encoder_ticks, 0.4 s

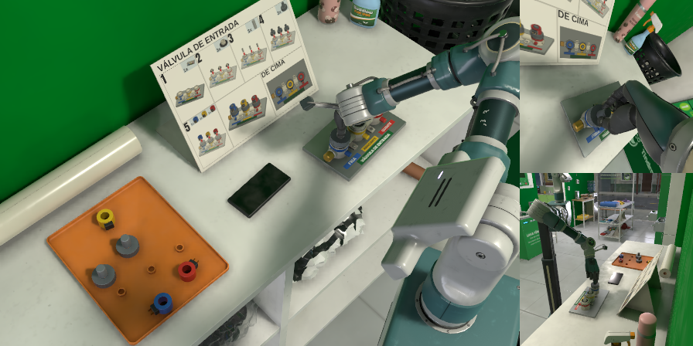R joints 11 109 -47 115 50 -58 113, 345 -549 1006, -1 2 -100, 30 -96 -2, 6, tips 15 32 125, 16 61 125, 7 44 72, -10 42 64, -22 41 57. Torso joints 811. Base. Camera 147 392 2127, 23 -54 -81, -91 -41 1
2169,3285,1515,3355,2615,1391,3337,6,15,32,125,16,61,125,7,44,72,-10,42,64,-22,41,57,811,0,0,2048

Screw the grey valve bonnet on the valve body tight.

2169,3285,1515,3355,2617,1390,3336,11,6,30,125,24,64,125,7,44,72,-10,41,64,-21,41,57,811,0,0,2048
